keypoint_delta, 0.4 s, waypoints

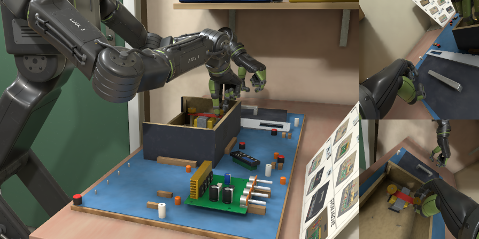R 111 298 1083, -1 100 0, 43 0 90, 16, tips 14 30 124, 24 61 126, 6 61 125, -10 40 64, -21 39 57. L 245 304 1307, 11 98 -13, -67 17 72, 11, tips 18 -28 106, 18 -66 108, 6 -43 74, -10 -40 66, -22 -39 60. Base. Camera 390, 0 29 96, 100 1 0

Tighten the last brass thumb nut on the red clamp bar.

R499499501499500522504500479t503517494i498490497m499492496r500500495l501501497 L500500500497501503503500496t500500500i500501500m500500500r500500500l500500500
